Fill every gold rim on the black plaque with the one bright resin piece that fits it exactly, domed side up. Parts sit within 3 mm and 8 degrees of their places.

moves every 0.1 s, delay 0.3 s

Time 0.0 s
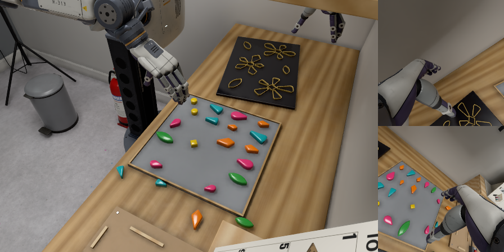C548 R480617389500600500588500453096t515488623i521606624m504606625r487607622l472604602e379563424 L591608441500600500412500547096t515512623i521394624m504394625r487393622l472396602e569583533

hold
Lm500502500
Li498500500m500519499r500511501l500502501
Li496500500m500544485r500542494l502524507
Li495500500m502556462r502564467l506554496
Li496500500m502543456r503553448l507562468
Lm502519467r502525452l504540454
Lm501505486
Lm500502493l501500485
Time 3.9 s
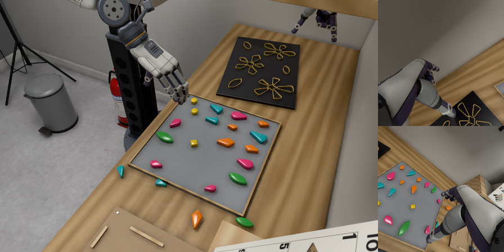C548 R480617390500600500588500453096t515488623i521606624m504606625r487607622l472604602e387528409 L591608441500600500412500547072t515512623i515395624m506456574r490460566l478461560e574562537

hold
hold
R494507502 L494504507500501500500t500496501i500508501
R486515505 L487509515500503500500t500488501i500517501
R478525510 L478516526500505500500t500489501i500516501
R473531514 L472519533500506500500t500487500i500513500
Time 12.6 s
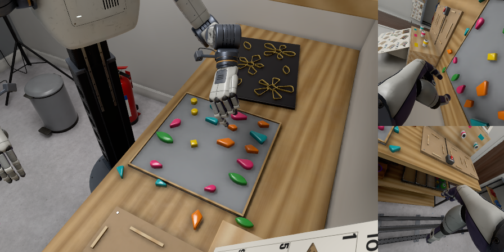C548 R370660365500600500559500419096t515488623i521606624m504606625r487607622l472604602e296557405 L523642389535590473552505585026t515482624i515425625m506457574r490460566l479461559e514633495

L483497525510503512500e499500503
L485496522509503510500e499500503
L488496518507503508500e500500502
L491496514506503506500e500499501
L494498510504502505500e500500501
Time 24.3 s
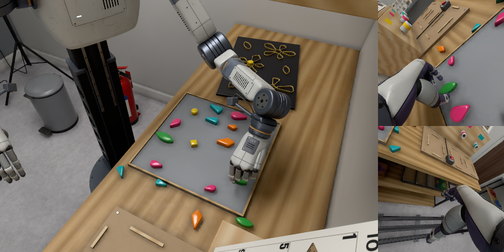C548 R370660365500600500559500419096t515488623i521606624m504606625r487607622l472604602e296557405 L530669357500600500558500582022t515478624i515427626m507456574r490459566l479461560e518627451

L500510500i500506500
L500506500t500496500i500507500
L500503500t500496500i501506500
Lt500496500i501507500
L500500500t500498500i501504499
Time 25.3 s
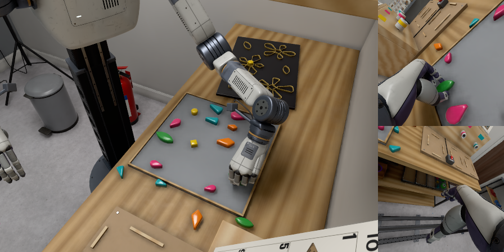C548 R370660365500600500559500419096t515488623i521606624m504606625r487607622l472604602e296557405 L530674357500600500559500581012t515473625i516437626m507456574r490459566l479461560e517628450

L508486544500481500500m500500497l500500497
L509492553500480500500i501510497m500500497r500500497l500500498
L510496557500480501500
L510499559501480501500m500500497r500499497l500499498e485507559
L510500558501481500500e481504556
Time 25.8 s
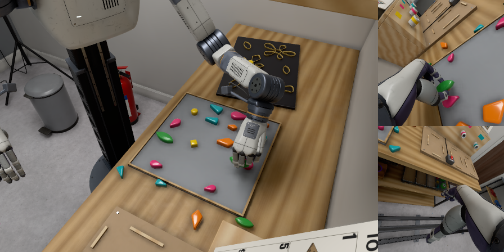C548 R370660365500600500559500419096t515488623i521606624m504606625r487607622l472604602e296557405 L532665369500600500540500591011t515472624i515437626m507456569r490460561l479461555e517632465

L510500558501481500500m500500497r500499497l500499498
L510501558500481500500
L510501559500480500500
L510501559501480500500m500499498r499499499l500499499
L510500558501480500500e466493542
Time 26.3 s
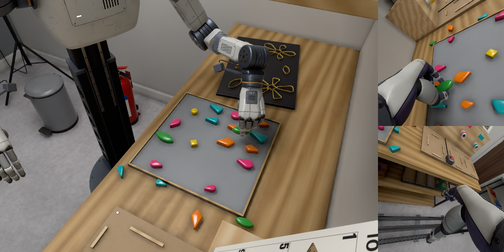C548 R370660365500600500559500419096t515488623i521606624m504606625r487607622l472604602e296557405 L537664398500600500506500600011t515472624i515437626m507456565r490459558l479460552e510634495

L510500558501480500500e462493537
L510500559500480500500
L510500558500481500500
L510501559501480500500
L510501559501480500500
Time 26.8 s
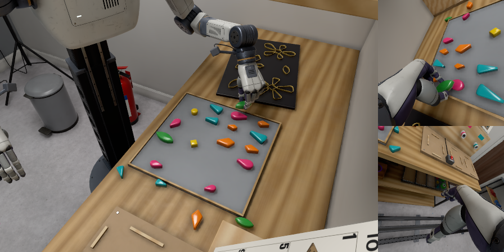C548 R370660365500600500559500419096t515488623i521606624m504606625r487607622l472604602e296557405 L543664429500600500471500596011t515472624i515437626m507455562r490458556l478459551e494631519

L510501558501480500500
L510500558501480500500e464491511
L510500558501480500500e467492507
L510501559500480500500e470492506
L510501559500480500500e475493505
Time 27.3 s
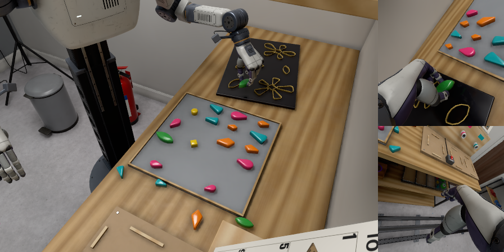C548 R370660365500600500559500419096t515488623i521606624m504606625r487607622l472604602e296557405 L549664459500600500439500579011t515472624i515437626m507455562r490458556l478459551e475625533

L511500559501480500500e479494503
L510500558501480500500
L510500558501480500500
L510501558500481500500
L510500558501481499500
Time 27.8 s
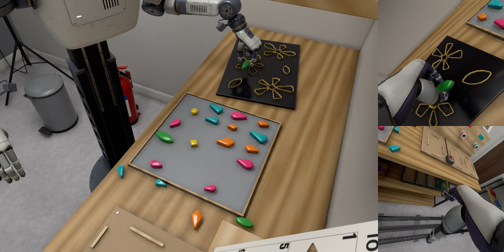C548 R370660365500600500559500419096t515488623i521606624m504606625r487607622l472604602e296557405 L555664489500600500415500553011t515472624i515437626m507455562r490458556l478459551e461621536

L510502559501480500500
L510504558501480500500
L510506554500480500500
L508508547500481500500
L506509535501483500500
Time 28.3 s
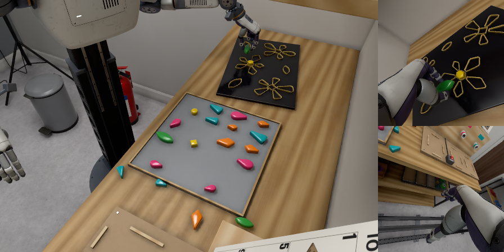C548 R370660365500600500559500419096t515488623i521606624m504606625r487607622l472604602e296557405 L560664519500600500402500521011t515472624i515437626m507455562r490458556l478459551e456619537

L504508522501487499500
L502505510501492499500
L500502503501497500500
L500500500
hold
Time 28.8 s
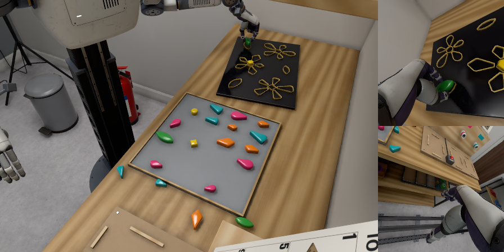C548 R370660365500600500559500419096t515488623i521606624m504606625r487607622l472604602e296557405 L565668540500600499401500490011t515472624i515437626m507455562r490458556l478459551e458621535

hold
L501505500500501500500
L502509500499502501500
L501510500499502501500
L501508501
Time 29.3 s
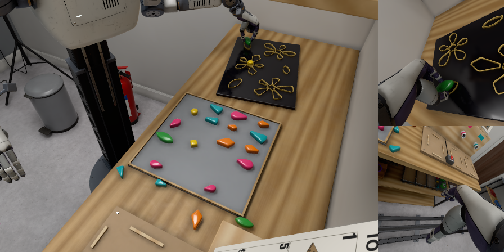C548 R370660365500600500559500419096t515488623i521606624m504606625r487607622l472604602e296557405 L565669541500600500401500487011t515472624i515437626m507455562r490458556l478459551e458622534

L500506500
L500504500
L500504500
L500503500t500493498i501507498r500499500
Lt500498500i500502500
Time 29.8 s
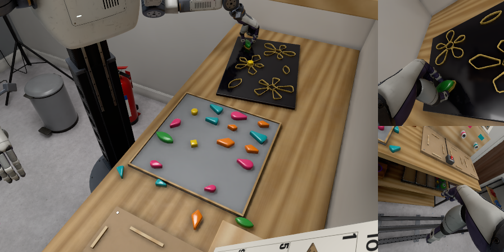C548 R370660365500600500559500419096t515488623i521606624m504606625r487607622l472604602e296557405 L565673541499600499401499489011t515472624i515437626m507455562r490458556l478459551e459622534

Lt500501500i500499500r500501500
Lt500503500i500497500r500501500
Lt500505500i500495500
Lt500505500i500493500m500501505r500500503l500500503
Lt500502500i500493500m500501506r500501504l500501503
Li500497500m499499507r500501508l501502506
L500499500t500499500m499500506l500501504
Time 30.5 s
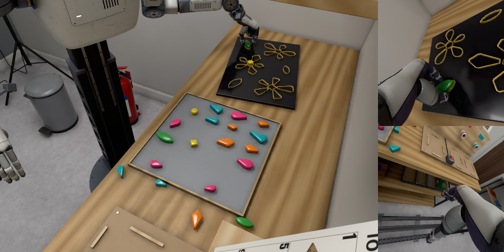C548 R370660365500600500559500419096t515488623i521606624m504606625r487607622l472604602e296557405 L565674541499600499401499489016t515475624i515434626m507455562r490458556l478459551e459622534

L500495500i500501500m499500505l500500503
L500489499m500500502r500500502l500500502
L499484493500502500500m500500502r500500502
L497482485500503500500t500506500i500495500
L494485471500504500500t500518500i500483500l501500501
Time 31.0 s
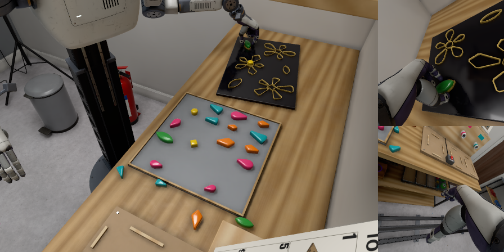C548 R370660365500600500559500419096t515488623i521606624m504606625r487607622l472604602e296557405 L565673541499600499401499489020t515477624i515428626m506456571r490460564l478460557e459622534

L491490459500505500500m500500501
L490494449500506500500l500500501
L490496445500506500500
L489499444500506500500
L489500443500506500500e496510487
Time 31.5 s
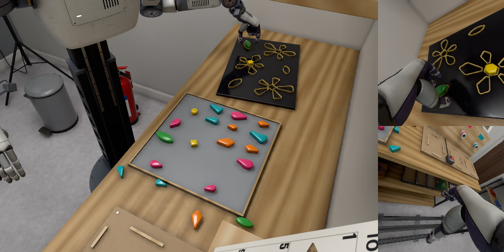C548 R370660365500600500559500419096t515488623i521606624m504606625r487607622l472604602e296557405 L563666531499600500400499495040t515491625i515415626m506456573r490460566l479460559e457622534

L489500443500505500500e501500501
L489500443500505500500e508491514
L489500444499506500500e513492513
L489501445499506500500e516500505
L489500444499506500500e517507496
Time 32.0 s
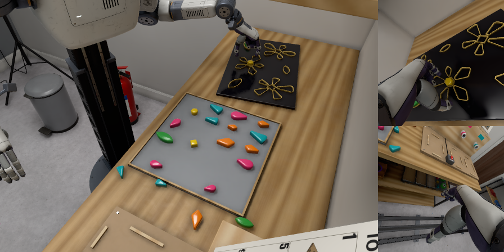C548 R370660365500600500559500419096t515488623i521606624m504606625r487607622l472604602e296557405 L557665502500600500400500505047t515495624i515412626m506456574r490460566l478461559e454626528

L488500443500506500500e517515486
L488500443500505500500e515519477
L489500444500505500500e515521472
L489499444500506500500
L489500444500506501500
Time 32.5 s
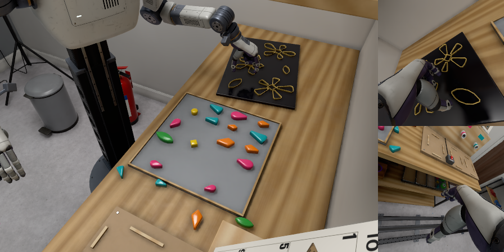C548 R370660365500600500559500419096t515488623i521606624m504606625r487607622l472604602e296557405 L550665473500600500401500515047t515495624i515412626m506456574r490460566l478461559e462627529

L489502443499506501500e519517469
L489504443499506500500e525513474
L490506449500505500500e522510476
L491508455500505500500e515510474
L493508466500505500500
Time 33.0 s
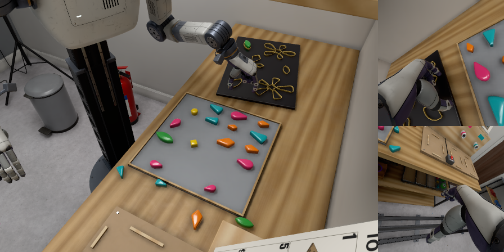C548 R370660365500600500559500419096t515488623i521606624m504606625r487607622l472604602e296557405 L544665444500600500403500524047t515495624i515412626m506456574r490460566l478461559e470638513

L495507477499504500500
L497503489
L499502497
hold
hold
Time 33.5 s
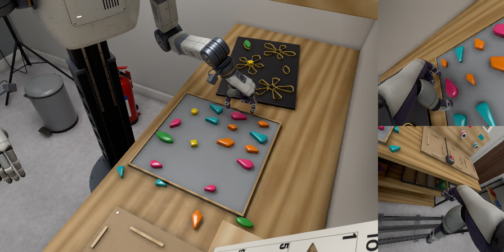C548 R370660365500600500559500419096t515488623i521606624m504606625r487607622l472604602e296557405 L540669424500600500405500532047t515495624i515412626m506456574r490460566l478461559e476642502

hold
L500506500
L500513501t500495500i500504500
L500514501
L500511501t500495500
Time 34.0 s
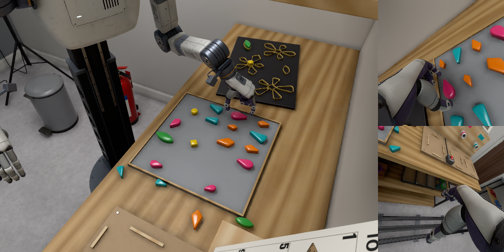C548 R370660365500600500559500419096t515488623i521606624m504606625r487607622l472604602e296557405 L539669423500600500406500533047t515495624i515412626m506456574r490460566l478461559e476642501

L500506500t500496500i500504500
L500504500t500496500i500504500
Li500504500
Lt500501500i500500499
Lt500497500i500503500r500500499
